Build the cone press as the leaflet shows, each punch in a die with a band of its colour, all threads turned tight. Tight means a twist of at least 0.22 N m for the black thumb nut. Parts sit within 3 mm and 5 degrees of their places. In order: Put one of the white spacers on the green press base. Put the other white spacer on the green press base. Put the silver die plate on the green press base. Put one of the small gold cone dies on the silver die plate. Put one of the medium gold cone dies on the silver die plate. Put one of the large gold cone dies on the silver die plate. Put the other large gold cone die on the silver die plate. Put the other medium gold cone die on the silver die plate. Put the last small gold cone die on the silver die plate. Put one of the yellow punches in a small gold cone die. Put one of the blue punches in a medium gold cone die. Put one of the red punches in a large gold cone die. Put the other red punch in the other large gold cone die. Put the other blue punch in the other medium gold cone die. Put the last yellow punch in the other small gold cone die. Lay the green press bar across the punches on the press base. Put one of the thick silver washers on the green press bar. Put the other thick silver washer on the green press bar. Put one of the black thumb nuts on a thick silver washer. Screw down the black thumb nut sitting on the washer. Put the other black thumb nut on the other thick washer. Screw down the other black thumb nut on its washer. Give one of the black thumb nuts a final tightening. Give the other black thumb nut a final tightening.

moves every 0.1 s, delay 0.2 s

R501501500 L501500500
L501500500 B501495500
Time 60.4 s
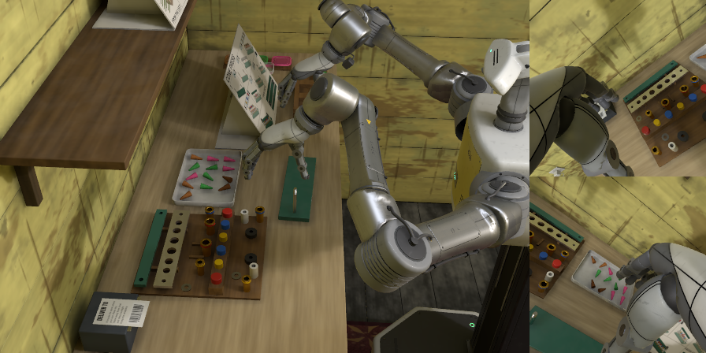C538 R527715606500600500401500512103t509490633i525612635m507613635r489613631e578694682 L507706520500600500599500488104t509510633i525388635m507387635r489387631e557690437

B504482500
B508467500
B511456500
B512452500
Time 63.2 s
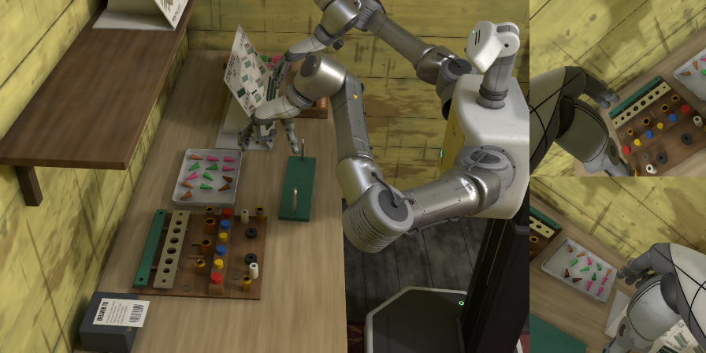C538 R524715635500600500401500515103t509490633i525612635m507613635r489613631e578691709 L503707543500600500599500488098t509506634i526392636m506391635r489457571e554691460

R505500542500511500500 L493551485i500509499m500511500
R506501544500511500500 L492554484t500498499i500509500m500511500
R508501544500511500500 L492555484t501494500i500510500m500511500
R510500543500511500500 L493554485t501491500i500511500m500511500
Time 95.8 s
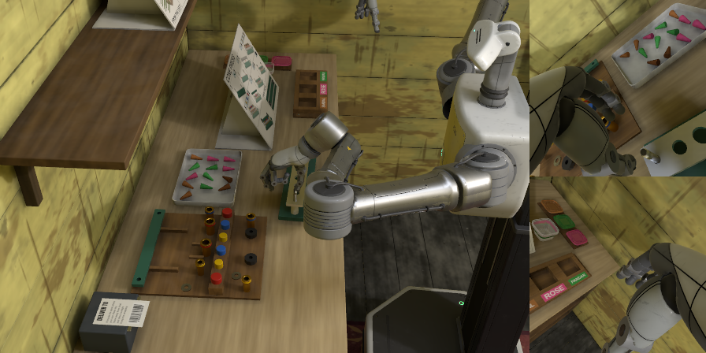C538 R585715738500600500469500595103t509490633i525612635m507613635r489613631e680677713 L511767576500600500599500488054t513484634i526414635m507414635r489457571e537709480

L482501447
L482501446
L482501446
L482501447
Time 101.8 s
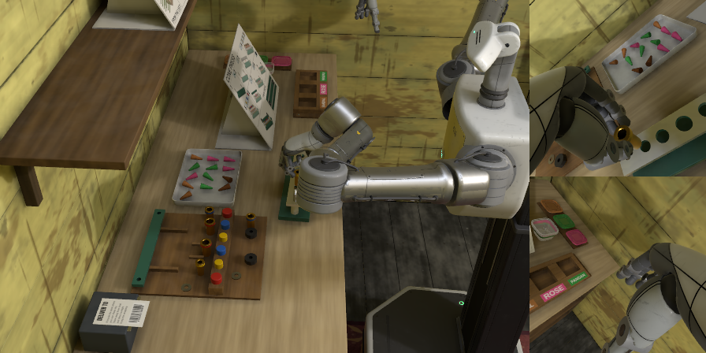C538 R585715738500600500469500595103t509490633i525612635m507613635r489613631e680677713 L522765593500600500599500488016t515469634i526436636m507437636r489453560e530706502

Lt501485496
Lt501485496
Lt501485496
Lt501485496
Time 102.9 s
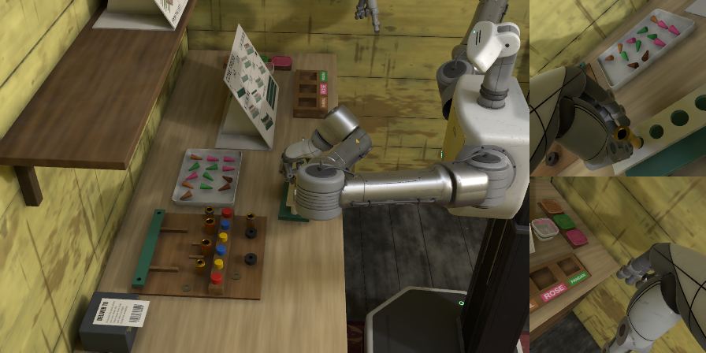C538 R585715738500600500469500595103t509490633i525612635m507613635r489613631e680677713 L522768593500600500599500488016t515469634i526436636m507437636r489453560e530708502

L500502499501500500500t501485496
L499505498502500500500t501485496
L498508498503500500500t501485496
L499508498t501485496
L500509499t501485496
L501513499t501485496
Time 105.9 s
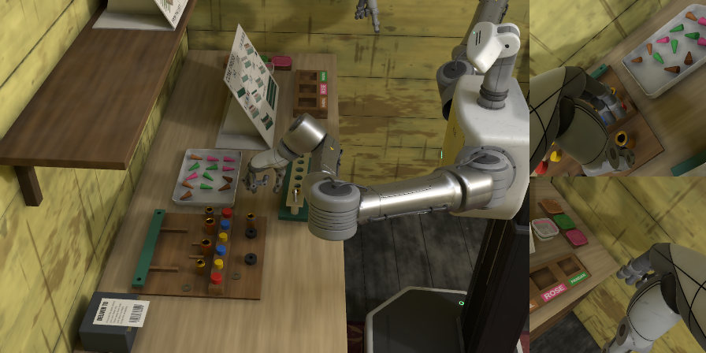C538 R585715738500600500469500595103t509490633i525612635m507613635r489613631e680677713 L497765576500600501599500487042t514479634i526420636m507420635r489456571e536706483

L494524494e500511499
Re498497501 L500516498
hold
L501501499
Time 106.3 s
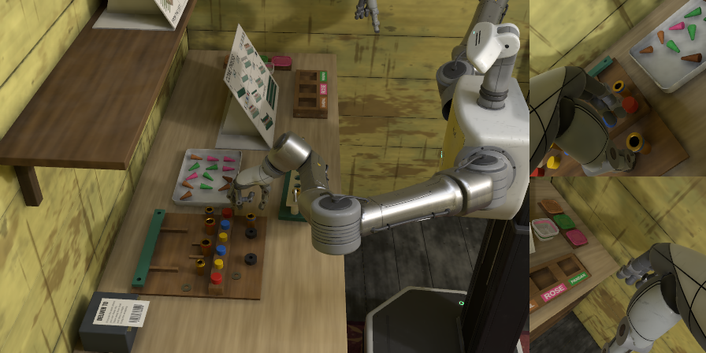C538 R585715738500600500469500595103t509490633i525612635m507613635r489613631e680677713 L490776571500600500599500487042t514479634i526420636m507420635r489456571e537712481

hold
hold
hold
hold
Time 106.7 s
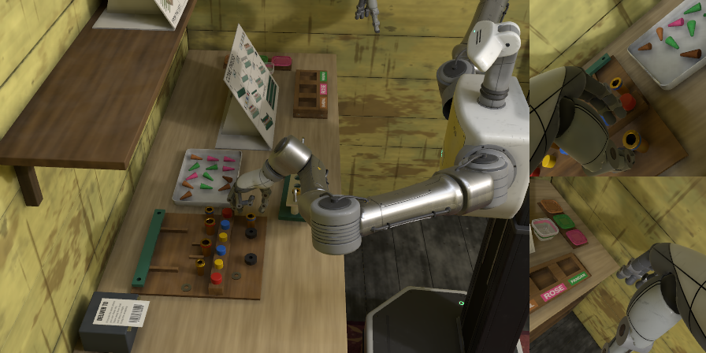C538 R585715738500600500469500595103t509490633i525612635m507613635r489613631e680676713 L490776571500600501599500487042t514479634i526420636m507420635r489456571e537712481

L501500500
hold
hold
hold
L501507498t501497500i500504500m500504500
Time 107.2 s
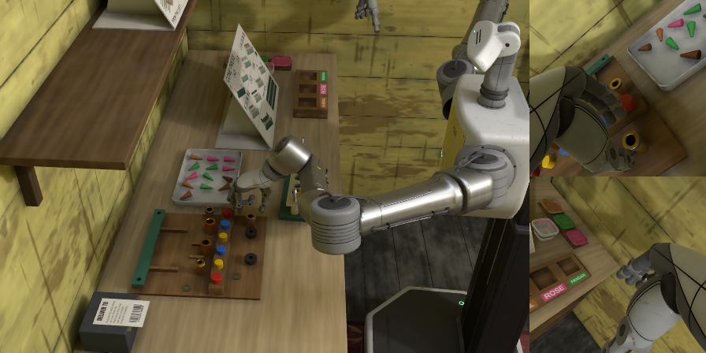C538 R585715738500600500469500595103t509490633i525612635m507613635r489613631e680676713 L490776571500600501599500487042t514479634i526420636m507420635r489456571e537712481

L501513498499500500500t501495500i500505500m500505500
L501517498i500506500m500505500
L501515499t501496500i500506500m500505500
L501511499t501496500i500506500m500505500
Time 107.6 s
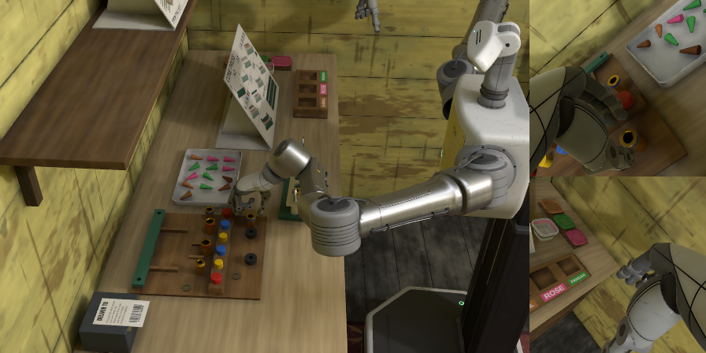C538 R585715738500600500469500595103t509490633i525612635m507613635r489613631e680676713 L490780571500600500599500487035t514475634i526424636m507424635r489456571e537713481

L501507499i500506500m500505500
L501504499t501496500i500506500m500505500
Lt501496500i500506500m500505500
Li500506500m500505500
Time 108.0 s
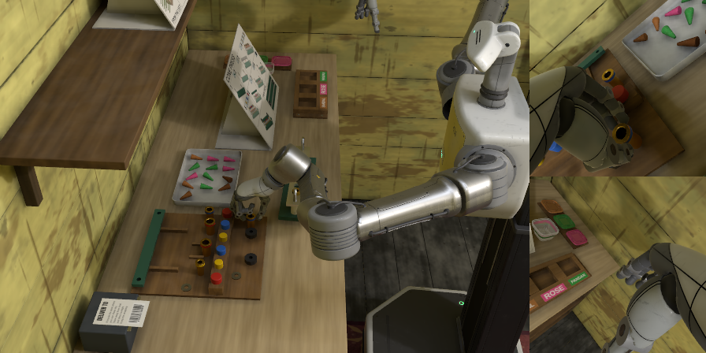C538 R585715738500600500469500595103t509490633i525612635m507613635r489613631e680676713 L490784571500600500599500487023t515471634i526432636m507431635r489456571e536717481

Lt500499500i499502500m500501500
Lt501493498i499503498m500502498r500500499
Lt501487496i498505497m499504497r500500497
Lt501485496i499507497m499506497
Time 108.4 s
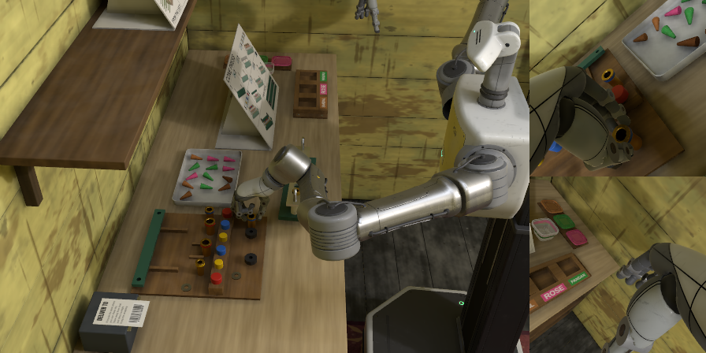C538 R585715738500600500469500595103t509490633i525612635m507613635r489613631e680676713 L490784571500600500599500487021t515471634i526434636m507433636r489456571e536717481

L500498499t501486497r500500497
L501489499t501487497i499508498m500507498r500500497
L501479499t501487497r500500497
L502467500t501487496r500500497
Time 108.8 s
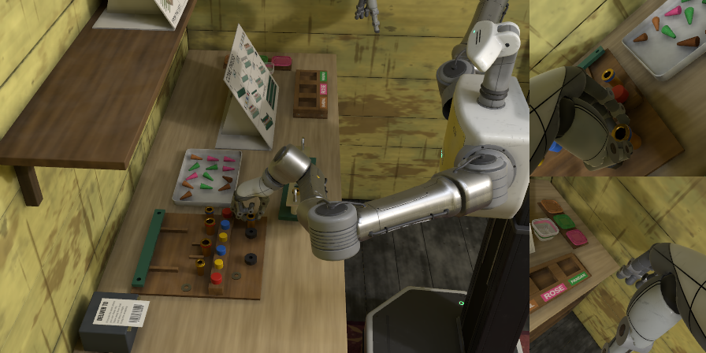C538 R585715738500600500469500595103t509490633i525612635m507613635r489613631e680676713 L490782571500600500599500487019t515468634i526434635m506433635r489456567e537716481

L505458503t501487496r500499497
L515459512t501487496r500499497
L527467522t500487496r500499497e495477518
L535476530t500487496r500499497e492481526
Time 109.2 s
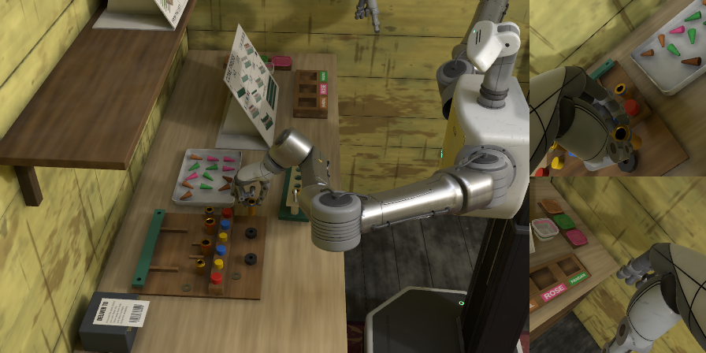C538 R585715738500600500469500595103t509490633i525612635m507613635r489613631e681676713 L491769572500600500599500488019t515469634i526434636m507433635r489456564e537709481

L538483533t500487497e491484530
L538487534t500487497r500499499e491486533
L539490534t500487497r500499499
L539493534t500486496
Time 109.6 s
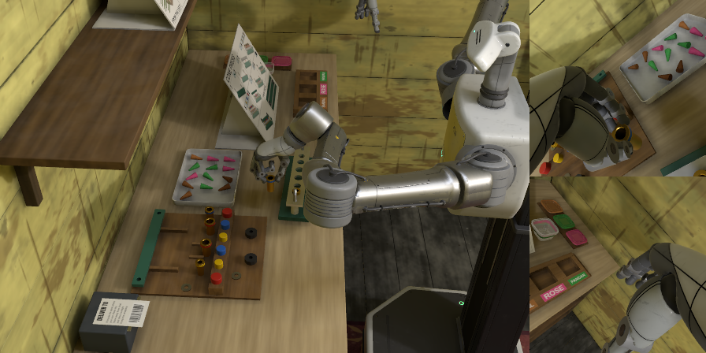C538 R585715738500600500469500595103t509490633i525612635m507613635r489613631e680676713 L507758587499600500599501488019t515469634i526435636m507433635r489454561e533701494

L538499532t500486496
L529514524t500486496
L517528513t500486496e495515521
L507531504t500486496e496517508
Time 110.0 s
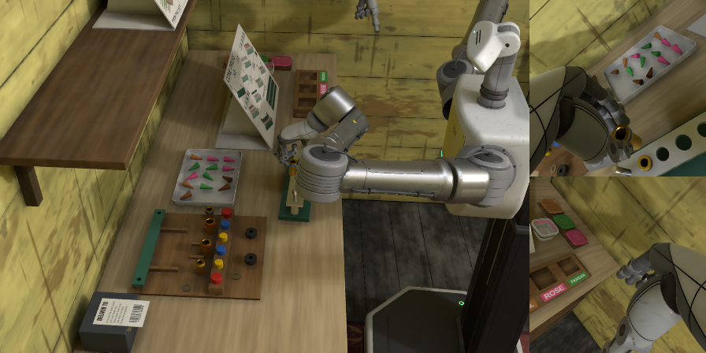C538 R585715738500600500469500595103t509490633i525612635m507613635r489613631e680676713 L521757599499600500599501488019t515469634i526435636m507433635r489454560e530699506

L502523500t500486496e498512504
L501513499t500486496
Lt500486496
Lt500486496
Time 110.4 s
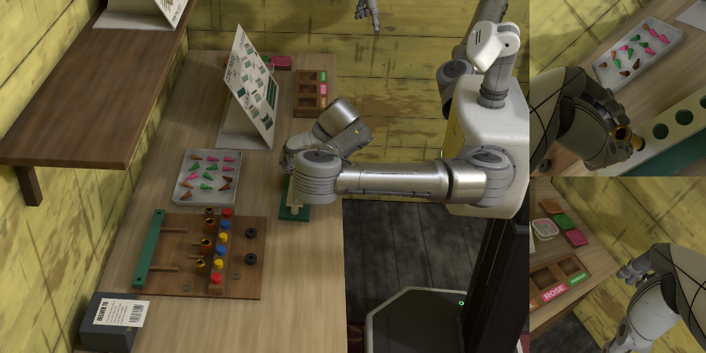C538 R585715738500600500469500595103t509490633i525612635m507613635r489613631e680676713 L523768602500600499599500488019t515469634i526435636m507433635r489454560e529706512

Lt500486496
Lt500486496
L500503499t500486496
L500507499500500501500t500486496
L500508499t500486496
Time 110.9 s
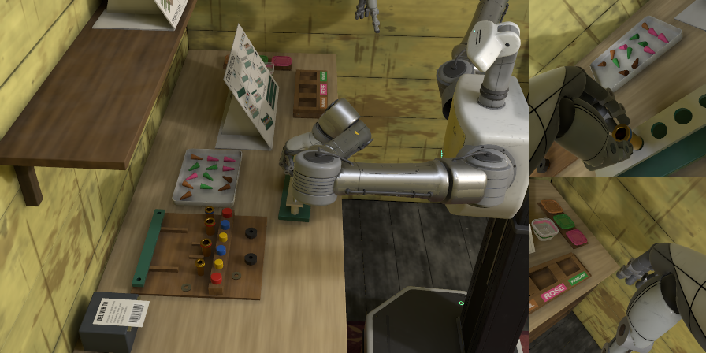C538 R585715738500600500469500595103t509490633i525612635m507613635r489613631e680676713 L523769602500600500599500487019t515469634i526435636m507433635r489454560e529707512

L501508499t499486496
L501511499t499486496
L501515498t499486496
L501515499t499486496
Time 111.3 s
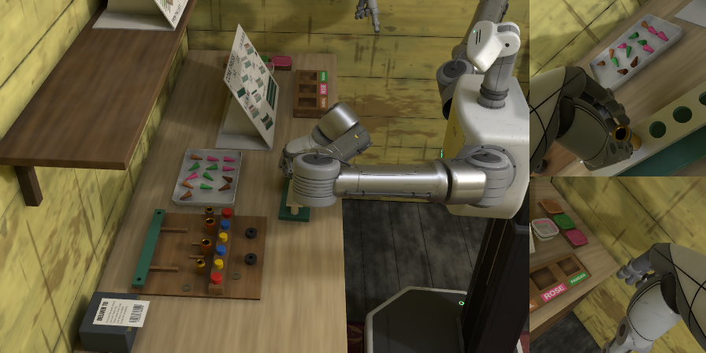C538 R585715738500600500469500595103t509490633i525612635m507613635r489613631e680676713 L523771602499600499599501487019t515469634i526435636m507433635r489454560e528708512

L501512499t499486496
L501507499t499486496
Lt499486496
Lt499486496
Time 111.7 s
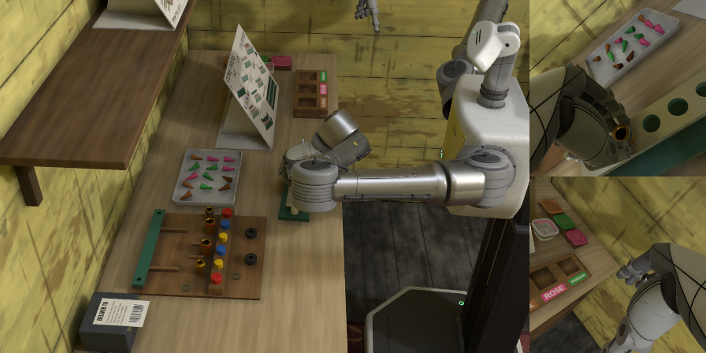C538 R585715738500600500469500595103t509490633i525612635m507613635r489613631e680676713 L523777602499600499599501487019t515469634i526435636m507433635r489454560e528713513

Lt499486496
Lt499490497i499506498m500504498
L500501499t500497499i500502499m500501499
Lt500501500i500499500m500499500
L501501499
L501500499i500499500m500499500
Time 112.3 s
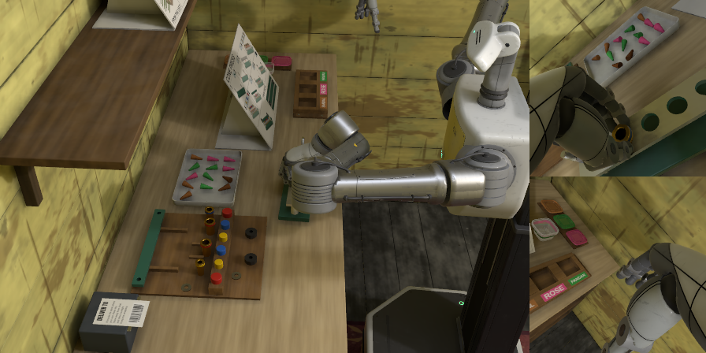C538 R585715738500600500469500595103t509490633i525612635m507613635r489613631e680676713 L523778602499600499599501487020t515470634i526435635m507433635r489454560e528713513

L501492499t500501500i500499500m500499500
L498484496t500503500i500497500m500497500
L488481487500498500500t499506500i500492500m500492500r500501503
L476484476500496500500t499509500i500488500m500490500r500502506e504484475
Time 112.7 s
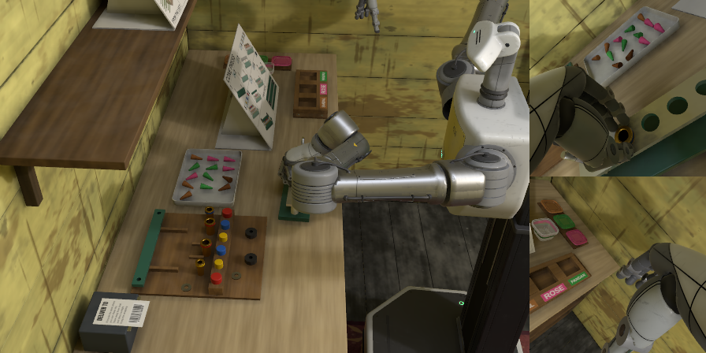C538 R585715738500600500469500595103t509490633i525612635m507613635r489613631e680676713 L523776602499600499599501487023t515471634i526433636m507431635r489454560e528711512

L467489468500495500500t499508500i499489500m500490500r500502508e506486468
L464494466500494500500t499504500r500502507e507490470
L463498465500493500500r500501505
L462499465500494500500i500499500r500500503
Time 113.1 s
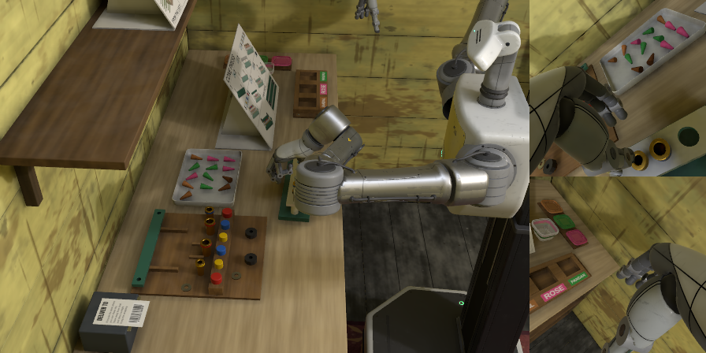C538 R585715738500600500469500595103t509490633i525612635m507613635r489613631e680676713 L512770591499600499600501493043t514480634i526420636m507420635r489456567e531706500

L463500465500494500500r500500502
L463500465500494501500
L463500465500495501500e508497479
L463501465501495501500e508497481
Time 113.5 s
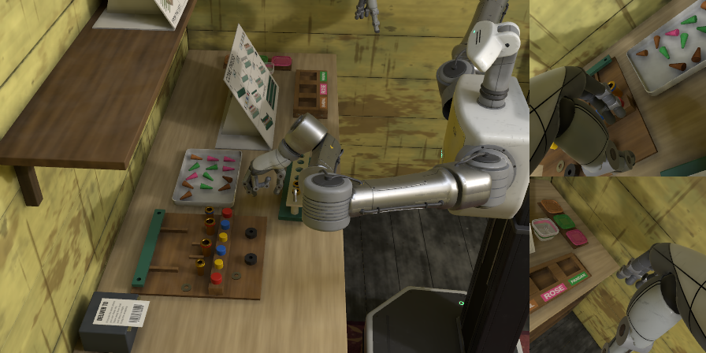C538 R585715738500600500469500595103t509490633i525612635m507613635r489613631e680676713 L498769579500600499600500501045t514480634i525419636m507419635r489456571e533706490

L463501465501494500500
L463501464500494500500
L462502464500494501500
L464504466500494501500
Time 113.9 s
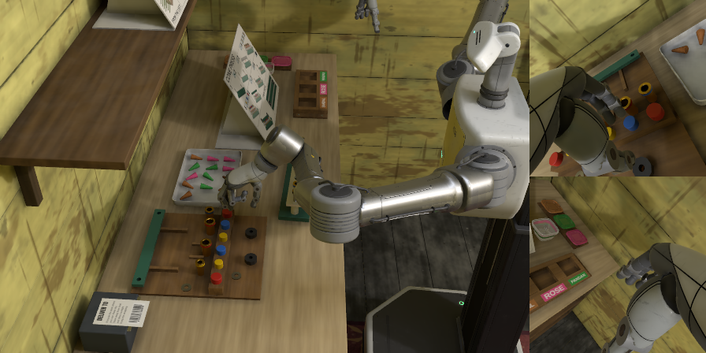C538 R585715738500600500469500595103t509490633i525612635m507613635r489613631e680676713 L480769562501600500599499510045t514480634i525419636m507419635r489457571e537706480

L466508467500494501500e502503495
L470512471500494501500e501505497
L480515481500496501500e499506501
L490516490500498501500e498507503
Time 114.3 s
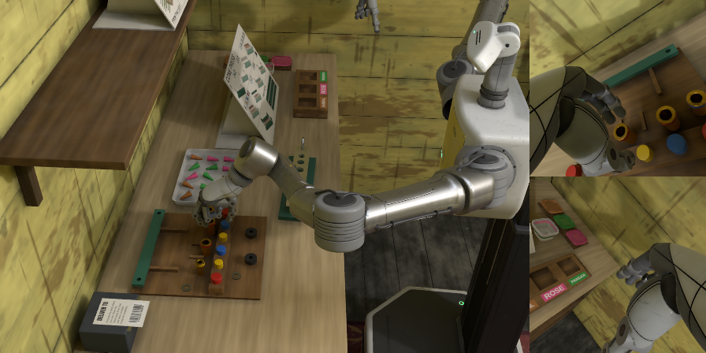C538 R585715738500600500469500595103t509490633i525612635m507613635r489613631e681676713 L466771550500600500598500518045t514480634i525419636m507419635r489457571e539708478

L497510496500499501500e499506501
hold
hold
hold
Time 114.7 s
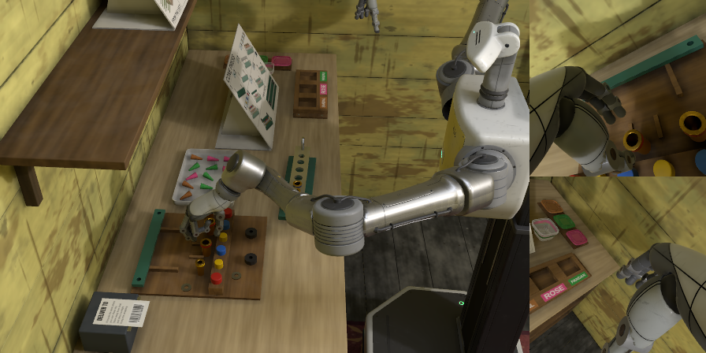C538 R585715738500600500469500595103t509490633i525612635m507613635r489613631e681676713 L460776544500600500598500522045t514480634i525419636m507419635r489457571e538710478

L501507500t500498500i500502500m500502500
L501514500t501495500i500506500m500505500
L501517499
L501515499t501495500i500506500m500505500
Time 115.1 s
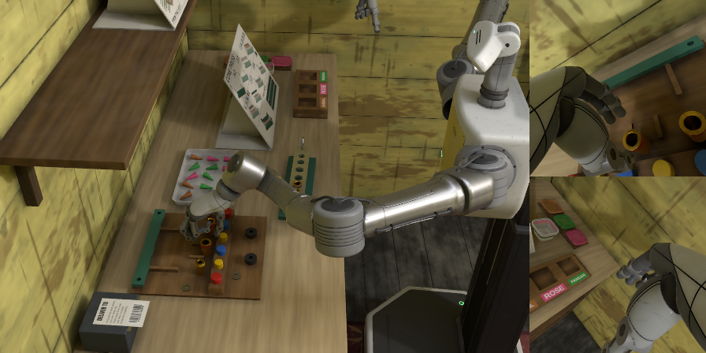C538 R585715738500600500469500595103t509490633i525612635m507613635r489613631e681676713 L460778544500600500598500522043t514479634i525420636m507420635r489457571e538712478

L502511499t501496500i500506500m500505500
L501507499t501496500i500506500m500505500
Lt501496500i500506500m500505500
Lt501496500i500506500m500505500
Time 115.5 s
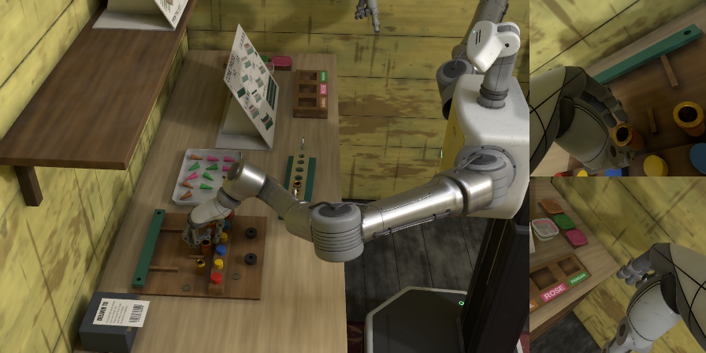C538 R585715738500600500469500595103t509490633i525612635m507613635r489613631e681676713 L460783544500600500598500522032t515474634i525427636m507425635r489457571e538715478

Lt501496500i500501500m500505500
Lt500499500i500502499m500501500
Lt500494499i499504499m500502499r500500499
Lt501489497i499507498m500504498r500500497
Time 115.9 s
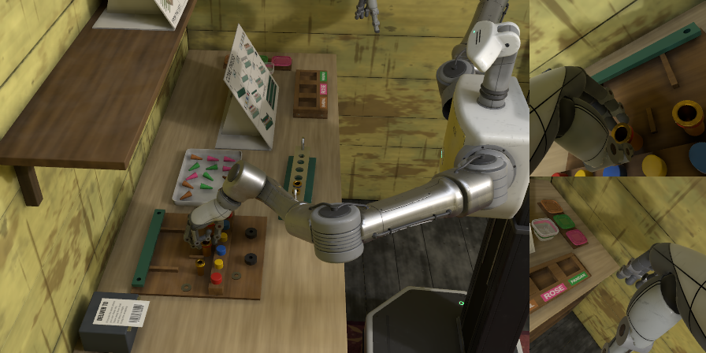C538 R585715738500600500469500595103t509490633i525612635m507613635r489613631e681676713 L460784544500600500598500522024t515471634i526431636m507431636r489457571e538715478

Lt501489497
L501498499t501489497i499507498m500505498r500500497
L501489499t501489497r500500497
L501478499t501489497i499507498r500500497
L502464500t501488497i499508498m500505498r500500497e501478500
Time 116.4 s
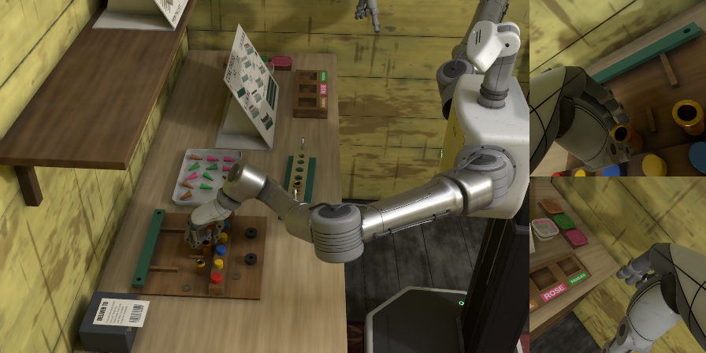C538 R585715738500600500469500595103t509490633i525612635m507613635r489613631e681676713 L460783544500600500598500522023t515470634i526432636m507431635r489457568e538715478

L504455503500501500500t501488497m500506498r500499497e502470501
L512455511500502500500t501486497r500499497
L523462521500504499500t501485496i498509497m499507497r500499497
L531473530500505499500t501485496
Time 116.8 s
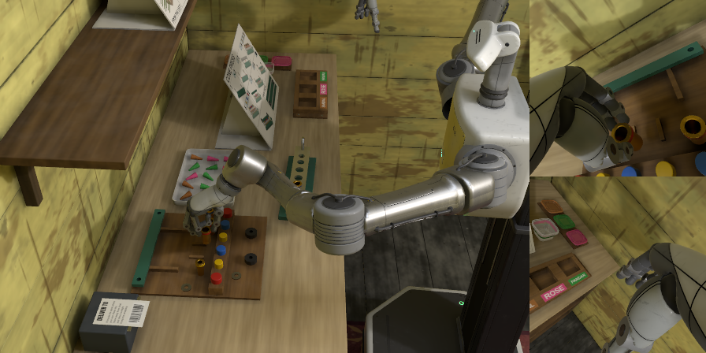C538 R585715738500600500469500595103t509490633i525612635m507613635r489613631e681676713 L461770545499600500598501521022t515470634i526432636m507431635r489456564e539707478

L536483535500505500500t501485496r500499498
L538491538500505500500t501485496m500506498e495490515
L539495539500504499500t501485496r500498499e493492519
L539497538500504499500t501485496e492494522
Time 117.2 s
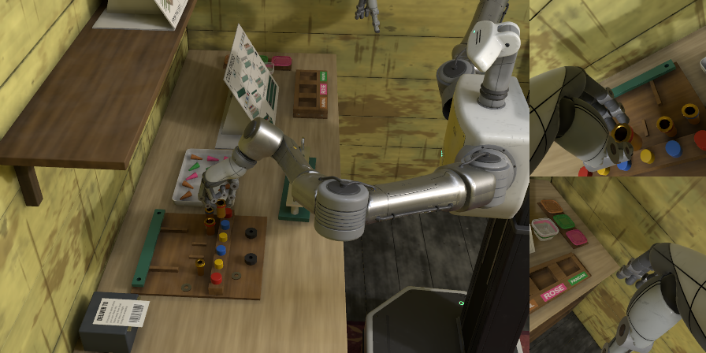C538 R585715738500600500469500595103t509490633i525612635m507613635r489613631e681676713 L472758557499600500599501515022t515470634i526433636m506432635r489455561e539700480

L539498538500504500500t501485496e492493524
L539498538500504500500t501485496
L539498538500504499500t501485496
L539497538500504499500t501485496
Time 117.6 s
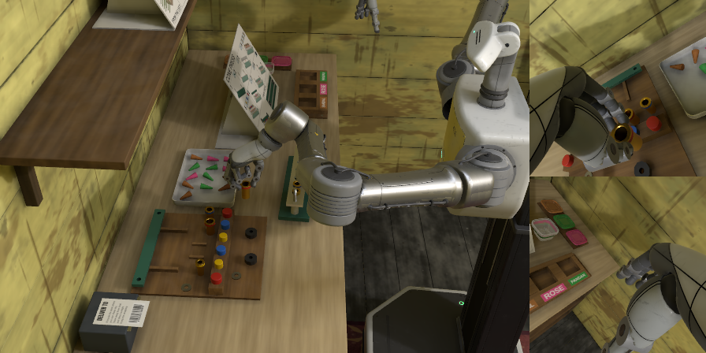C538 R585715738500600500469500595103t509490633i525612635m507613635r489613631e680676713 L490756576499600500600501509022t515470634i526433636m506432635r489453560e535697491

L539498537500504499500t501485496
L539499538501504500500t501485496e494494536
L539499538501505500500t501485496
L538502537500505499500t501485496
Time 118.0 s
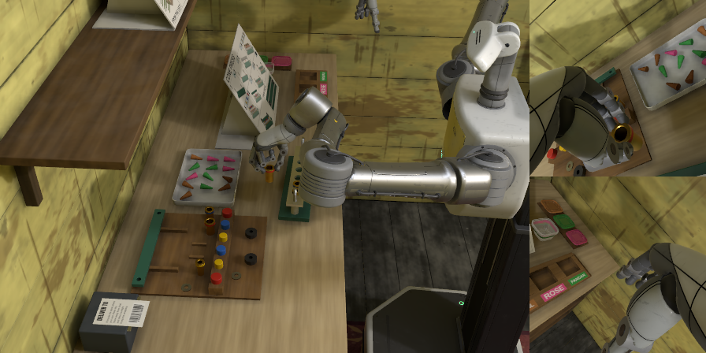C538 R585715738500600500469500595103t509490633i525612635m507613635r489613631e680676713 L504755590500600499600500504022t515470634i526433636m506432635r489453560e532696501

L537506535500505499500t501485496
L528519526500504500500t501485496
L518531516500503500500t501485496
L508532506501502499500t501485496e498517512
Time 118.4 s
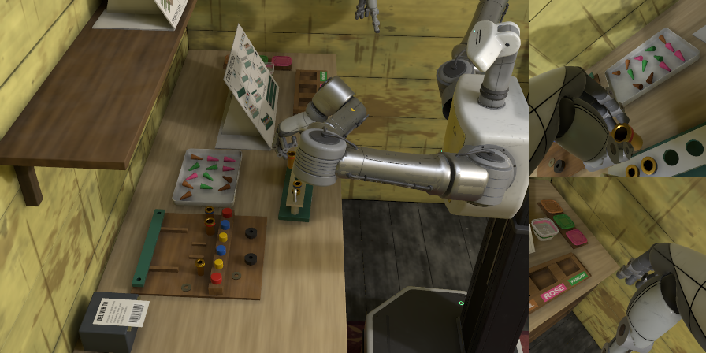C538 R585715738500600500469500595103t509490633i525612635m507613635r489613631e680676713 L520755607500600500600500497022t515470634i526433636m506432635r489453560e530696518

L502524501501502500500t501485496
L501513499t501485496
Lt500485496
Lt500485496
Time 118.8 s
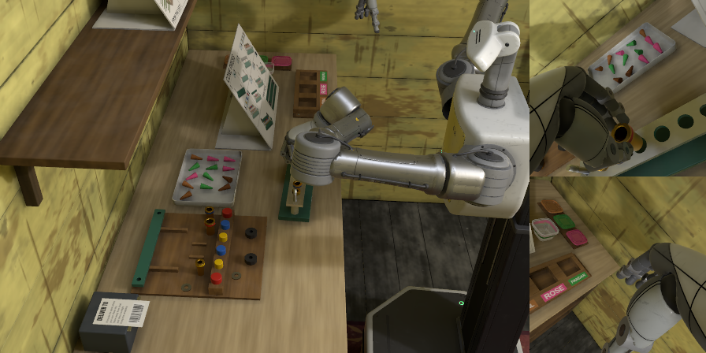C538 R585715738500600500469500595103t509490633i525612635m507613635r489613631e680676713 L524767612500600500600500493022t515470634i526433636m506432635r489453560e529703524

Lt500485496
L500501498t500485496
L499504498501500500500t500485496
L499507497t500485496
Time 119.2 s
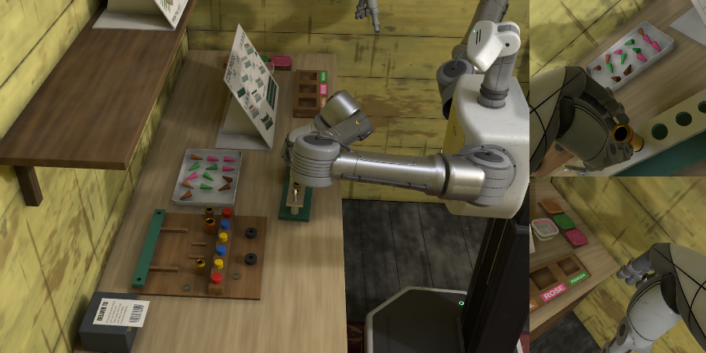C538 R585715738500600500469500595103t509490633i525612635m507613635r489613631e680676713 L525768612500600500600500493022t515470634i526433636m506432635r489453560e528704524

L500508498501500501500t500485496
L501508499t500485496
L501511499t500485496
L501514499t500485496
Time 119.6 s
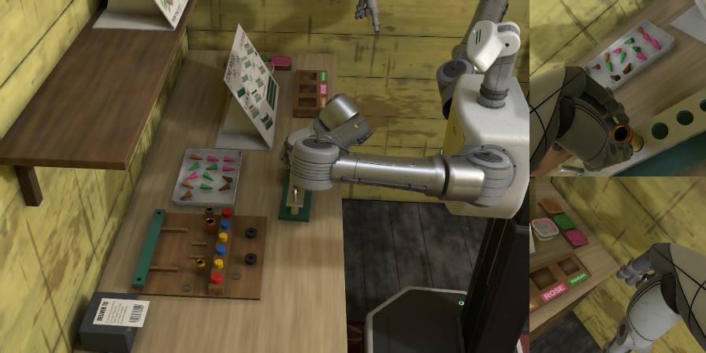C538 R585715738500600500469500595103t509490633i525612635m507613635r489613631e680676713 L524771611499600501600501493022t515470634i526433636m506432635r489453560e528705523

L501514499t500485496
L501512499t500485496
L501507499t500485496
Lt500485496
